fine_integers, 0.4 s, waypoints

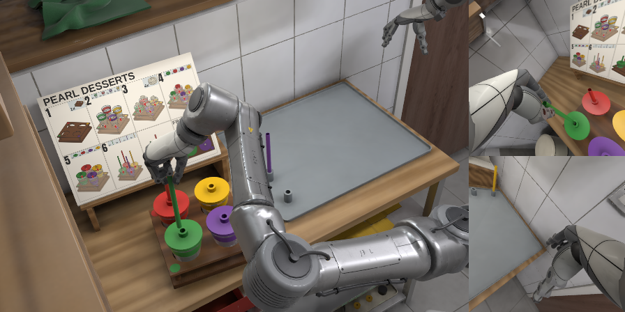R 675 -272 246, 0 0 -100, 94 34 0, 104, tips 9 -10 133, 25 112 135, 6 113 135, -11 113 131. L 545 604 321, 2 3 -100, -50 -87 -4, 1, tips 16 -38 135, 17 -61 136, 7 -49 68, -11 -47 60. Base. Camera -228 864 1112, 64 -36 -68, -55 -83 -8
67469,-27180,24631,-18004,-25724,33,10370,876,-997,13307,2487,11225,13492,650,11268,13535,-1135,11308,13135,54524,60435,32070,-30019,8014,-138,91,1640,-3778,13460,1722,-6094,13572,734,-4884,6797,-1073,-4711,6007,0,0,0

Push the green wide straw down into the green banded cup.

67448,-27185,24647,-18129,-25609,83,10370,877,-993,13308,2491,11221,13493,655,11266,13535,-1140,11305,13136,54494,60405,31482,-29991,8002,-149,52,1729,-4695,13136,1830,-5182,13272,731,-4879,6778,-1072,-4719,6009,4,68,0
